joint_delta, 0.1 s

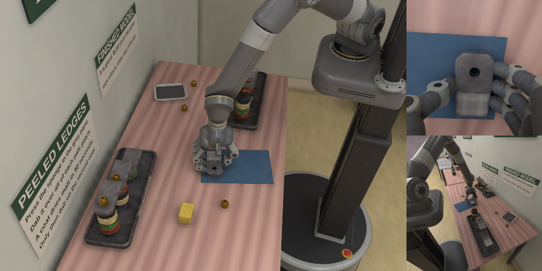R joints -58 53 -15 106 22 27 -2, 419 370 30, 2 0 -100, 95 31 2, 51, tips 0 -38 176, 30 34 178, 0 36 178, -30 35 178. Torso joints 911. Base. Camera 183 1253 1027, 22 -69 -69, -95 -32 2

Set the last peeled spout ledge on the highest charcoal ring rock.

R489466485516485523505485t500515496i500493498m500492499r500491498 B500500500
